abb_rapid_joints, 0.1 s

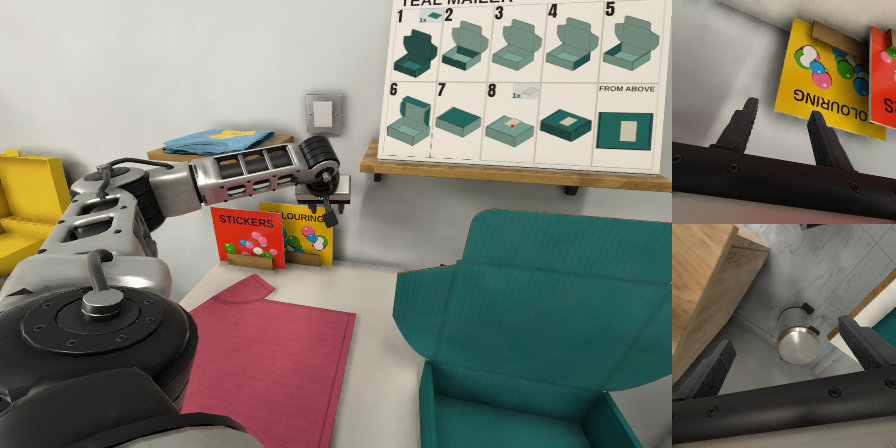R joints 67 71 -64 134 -92 98 -118, 312 -255 928, 0 0 -100, 0 100 0, 110. L joints 67 86 -63 99 -127 74 -114, 463 577 992, 44 49 -75, -75 66 -2, 54. Torso joints 380. Base. Head 52 28. Camera 96 72 1281, 54 70 -47, 79 -61 0
T_ROB_R: MoveAbsJ [66.7,70.6,-63.6,134.3,-92.4,98.3,-118.2], vmax, fine, tool0;
T_ROB_R: g_MoveTo 110.0;
T_ROB_L: MoveAbsJ [66.6,86.5,-62.5,99.4,-127.3,74.4,-114.3], vmax, fine, tool0;
T_ROB_L: g_MoveTo 53.5;
Set_torso [379.8];
Set_base [0.0,0.0,0.0];
Set_head [52.1,28.0];

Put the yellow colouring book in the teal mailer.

T_ROB_L: MoveAbsJ [67.0,85.7,-62.1,98.5,-128.0,76.4,-112.9], vmax, fine, tool0;
Set_head [52.0,28.0];
